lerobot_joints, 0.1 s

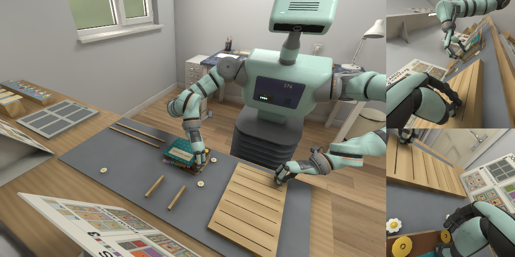R joints 51 45 -16 113 -155 106 154, 540 -165 874, 1 0 -100, 75 66 1, 27, tips 12 19 104, 20 57 105, 6 58 105. L joints -66 143 60 121 140 14 -50, 480 96 858, 24 -34 -91, -51 76 -41, 0, tips 12 -40 100, 21 -40 103, 3 -35 102. Torso joints 150. Base. Camera 957 35 1345, -72 -38 -58, -48 88 2
{"right_j1.pos": 51.3, "right_j2.pos": 44.7, "right_j3.pos": -15.9, "right_j4.pos": 113.2, "right_j5.pos": -155.1, "right_j6.pos": 105.8, "right_j7.pos": 154.0, "right_grip.pos": 33, "right_thumb_x.pos": 12.1, "right_thumb_y.pos": 18.6, "right_thumb_z.pos": 104.4, "right_index_x.pos": 19.9, "right_index_y.pos": 57.4, "right_index_z.pos": 105.0, "right_middle_x.pos": 5.8, "right_middle_y.pos": 58.4, "right_middle_z.pos": 105.4, "left_j1.pos": -65.5, "left_j2.pos": 143.1, "left_j3.pos": 60.2, "left_j4.pos": 120.8, "left_j5.pos": 139.9, "left_j6.pos": 14.4, "left_j7.pos": -50.2, "left_grip.pos": 0, "left_thumb_x.pos": 12.2, "left_thumb_y.pos": -40.4, "left_thumb_z.pos": 99.8, "left_index_x.pos": 21.3, "left_index_y.pos": -40.4, "left_index_z.pos": 103.1, "left_middle_x.pos": 3.3, "left_middle_y.pos": -34.9, "left_middle_z.pos": 102.3, "t1.pos": 150.1, "forward.pos": 0.0, "left.pos": 0.0, "turn_left.pos": 0.0}

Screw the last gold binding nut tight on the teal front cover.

{"right_j1.pos": 51.3, "right_j2.pos": 44.7, "right_j3.pos": -15.9, "right_j4.pos": 113.1, "right_j5.pos": -155.0, "right_j6.pos": 105.8, "right_j7.pos": 153.9, "right_grip.pos": 37, "right_thumb_x.pos": 12.9, "right_thumb_y.pos": 16.4, "right_thumb_z.pos": 104.5, "right_index_x.pos": 19.9, "right_index_y.pos": 59.2, "right_index_z.pos": 105.0, "right_middle_x.pos": 5.8, "right_middle_y.pos": 59.5, "right_middle_z.pos": 105.5, "left_j1.pos": -66.4, "left_j2.pos": 143.4, "left_j3.pos": 60.7, "left_j4.pos": 120.3, "left_j5.pos": 139.5, "left_j6.pos": 14.2, "left_j7.pos": -50.0, "left_grip.pos": 0, "left_thumb_x.pos": 7.1, "left_thumb_y.pos": -34.8, "left_thumb_z.pos": 101.4, "left_index_x.pos": 21.2, "left_index_y.pos": -40.4, "left_index_z.pos": 103.1, "left_middle_x.pos": 0.4, "left_middle_y.pos": -41.8, "left_middle_z.pos": 106.9, "t1.pos": 149.8, "forward.pos": 0.0, "left.pos": 0.0, "turn_left.pos": 0.0}
